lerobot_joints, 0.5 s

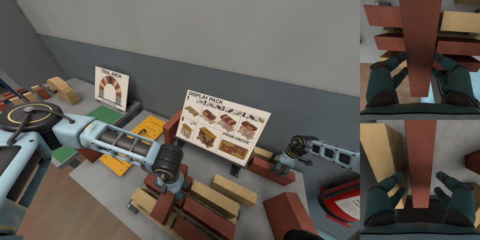R joints 70 77 -109 71 -81 52 24, 391 -562 123, 0 0 -100, -84 54 0, 62, tips 19 -39 131, 19 39 131, -19 39 131, -19 -40 131. L joints 93 20 -107 127 -98 76 -12, 279 14 270, 0 1 -100, -50 -87 -1, 43, tips 19 29 130, 19 -30 131, -19 -30 131, -19 29 131. Torso joints 758. Base. Camera 136 -9 780, 70 -5 -71, -7 -100 0
{"right_j1.pos": 70.0, "right_j2.pos": 76.8, "right_j3.pos": -108.7, "right_j4.pos": 70.8, "right_j5.pos": -80.7, "right_j6.pos": 52.3, "right_j7.pos": 24.1, "right_grip.pos": 55, "right_thumb_x.pos": 18.9, "right_thumb_y.pos": -39.2, "right_thumb_z.pos": 131.3, "right_index_x.pos": 18.6, "right_index_y.pos": 38.9, "right_index_z.pos": 130.9, "right_middle_x.pos": -18.6, "right_middle_y.pos": 39.1, "right_middle_z.pos": 131.2, "right_ring_x.pos": -18.6, "right_ring_y.pos": -39.7, "right_ring_z.pos": 130.9, "left_j1.pos": 93.2, "left_j2.pos": 19.6, "left_j3.pos": -107.2, "left_j4.pos": 126.9, "left_j5.pos": -97.5, "left_j6.pos": 75.8, "left_j7.pos": -12.0, "left_grip.pos": 38, "left_thumb_x.pos": 18.7, "left_thumb_y.pos": 29.2, "left_thumb_z.pos": 130.2, "left_index_x.pos": 18.6, "left_index_y.pos": -29.8, "left_index_z.pos": 130.8, "left_middle_x.pos": -18.6, "left_middle_y.pos": -29.9, "left_middle_z.pos": 131.0, "left_ring_x.pos": -18.6, "left_ring_y.pos": 29.3, "left_ring_z.pos": 130.6, "t1.pos": 757.6, "forward.pos": 0.0, "left.pos": 0.0, "turn_left.pos": 0.0}

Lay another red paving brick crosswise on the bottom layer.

{"right_j1.pos": 71.3, "right_j2.pos": 76.7, "right_j3.pos": -110.5, "right_j4.pos": 70.7, "right_j5.pos": -80.1, "right_j6.pos": 52.0, "right_j7.pos": 23.9, "right_grip.pos": 56, "right_thumb_x.pos": 18.9, "right_thumb_y.pos": -39.2, "right_thumb_z.pos": 131.4, "right_index_x.pos": 18.6, "right_index_y.pos": 39.8, "right_index_z.pos": 130.9, "right_middle_x.pos": -18.6, "right_middle_y.pos": 39.8, "right_middle_z.pos": 131.2, "right_ring_x.pos": -18.6, "right_ring_y.pos": -39.5, "right_ring_z.pos": 130.9, "left_j1.pos": 91.2, "left_j2.pos": 15.1, "left_j3.pos": -108.8, "left_j4.pos": 123.7, "left_j5.pos": -99.7, "left_j6.pos": 74.0, "left_j7.pos": -12.8, "left_grip.pos": 25, "left_thumb_x.pos": 18.7, "left_thumb_y.pos": -1.4, "left_thumb_z.pos": 117.8, "left_index_x.pos": 18.6, "left_index_y.pos": 15.2, "left_index_z.pos": 106.9, "left_middle_x.pos": -18.6, "left_middle_y.pos": 15.6, "left_middle_z.pos": 107.2, "left_ring_x.pos": -18.6, "left_ring_y.pos": -15.4, "left_ring_z.pos": 107.9, "t1.pos": 758.6, "forward.pos": -0.1, "left.pos": 0.1, "turn_left.pos": 0.0}
